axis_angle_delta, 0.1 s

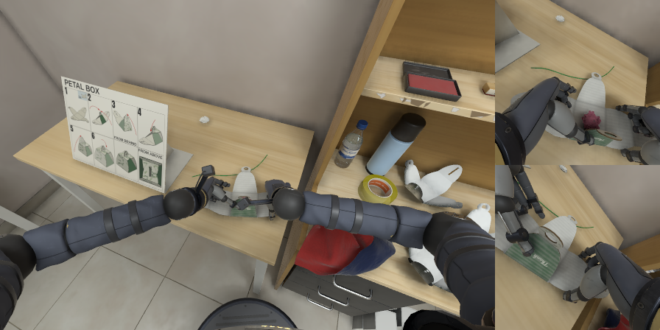R 459 -94 17, 0 0 -100, 100 0 0, 56, tips 15 0 125, 15 98 126, 7 45 66, -10 41 59, -21 40 53. L 488 29 38, 5 -73 -68, -90 -33 29, 72, tips 15 15 122, 15 -100 125, 6 -44 74, -10 -40 67, -22 -39 60. Base. Head -3 52. Camera 125 -4 652, 62 -3 -79, -5 -100 0

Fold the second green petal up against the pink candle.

right position: 0.0 0.0 0.0; rotation: 0.09 0.13 0.99 0.1; gripper: 4.1; thumb: -0.1 0.4 0.0; index: 0.1 -0.5 0.1; middle: 0.0 0.0 0.0; ring: 0.0 0.0 0.0; little: 0.1 0.0 0.0
left position: 0.5 0.0 -0.3; rotation: -0.26 0.97 0.01 2.3; gripper: 7.3; thumb: 0.1 0.1 0.0; index: 0.0 -0.5 -0.2; middle: 0.0 0.0 0.1; ring: 0.0 0.0 -0.1; little: 0.0 0.0 0.0
base: 0.0 0.0 0.0
head: -0.1 -0.1
